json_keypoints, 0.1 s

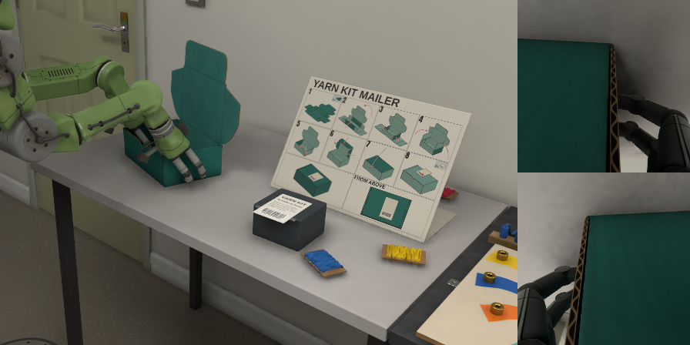R 539 -84 20, 50 4 -86, 1 100 5, 36, tips 18 -21 130, 18 31 135, -18 23 132, -18 -35 144. L 543 148 14, 48 -4 -88, 0 100 -5, 7, tips 18 13 128, 18 -10 129, -18 -11 130, -18 11 129. Base. Camera -149 -1330 642, 54 74 -40, 82 -57 5
{"right": {"points": [478.8, -88.5, 124.1, 538.6, -112.1, 19.0, 539.1, -55.8, 21.7], "thumb": [18.4, -20.9, 130.4], "index": [18.4, 31.4, 134.6], "middle": [-18.4, 22.8, 131.5], "ring": [-18.4, -35.3, 144.4]}, "left": {"points": [485.7, 153.2, 119.4, 542.9, 161.4, 13.4, 542.8, 134.6, 14.6], "thumb": [18.2, 12.5, 128.4], "index": [18.4, -10.4, 128.9], "middle": [-18.4, -11.0, 129.5], "ring": [-18.4, 11.0, 128.8]}, "base": [0.0, 0.0, 0.000]}

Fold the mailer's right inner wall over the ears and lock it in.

{"right": {"points": [478.6, -91.4, 127.2, 538.5, -112.7, 22.1, 538.9, -60.9, 24.6], "thumb": [18.4, -12.5, 130.4], "index": [18.4, 34.9, 134.6], "middle": [-18.4, 20.3, 130.4], "ring": [-18.4, -29.7, 130.4]}, "left": {"points": [485.0, 153.5, 117.8, 543.3, 160.1, 12.4, 543.1, 136.3, 13.5], "thumb": [18.2, 11.8, 128.6], "index": [17.4, -8.3, 127.8], "middle": [-19.4, -7.3, 127.8], "ring": [-19.4, 7.1, 126.9]}}
